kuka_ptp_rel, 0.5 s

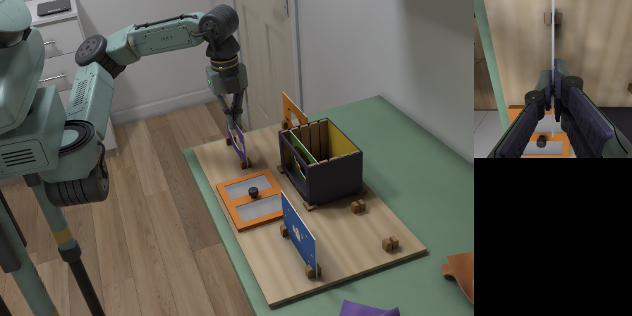R joints -84 108 66 115 -117 -103 44, 587 147 110, 0 0 -100, 99 14 0, 1. Torso joints 611. Camera 479 -908 724, 8 82 -56, 98 -18 -12

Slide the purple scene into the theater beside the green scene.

PTP_REL {A1 0.11, A2 1.84, A3 -1.45, A4 -1.96, A5 -1.91, A6 -1.13, A7 0.65}
GRIP(0.0)
